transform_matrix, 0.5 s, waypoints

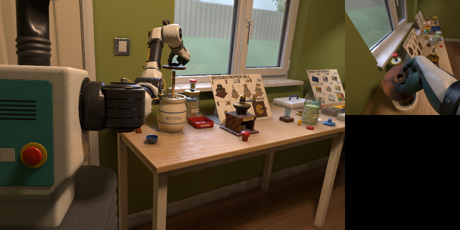R 778 -354 348, 60 31 -74, 45 -89 0, 23, tips 16 21 124, 15 72 125, 7 45 62, -10 43 56, -22 42 51. Base. Camera -515 -254 461, 96 -7 -28, -6 -100 4
matrix: 0.660 0.451 0.601 0.778 0.332 -0.892 0.305 -0.354 0.674 -0.002 -0.739 0.348; gripper: 0.023; thumb: 0.016 0.021 0.124; index: 0.015 0.072 0.125; middle: 0.007 0.045 0.062; ring: -0.010 0.043 0.056; little: -0.022 0.042 0.051
base: 0.000 0.000 0.000

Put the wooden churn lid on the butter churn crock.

matrix: 0.653 0.451 0.608 0.778 0.342 -0.892 0.294 -0.353 0.676 0.016 -0.737 0.336; gripper: 0.008; thumb: 0.016 0.038 0.120; index: 0.017 0.054 0.121; little: -0.021 0.042 0.051
